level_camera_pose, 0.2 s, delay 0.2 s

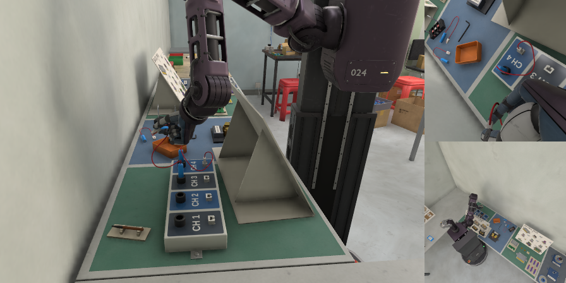R -127 265 659, -92 29 26, 38 79 49, 2, tips 13 29 104, 13 50 105, 6 38 53, -8 36 47, -18 35 43. Base. Camera 460, 0 41 91, 100 0 0
R468566415408529526538579549002t500500500i500500500m500500500r500500500l500500500 B500500500

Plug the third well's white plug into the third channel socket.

R475569415418555515545546577000t501513495i502487495l501499501
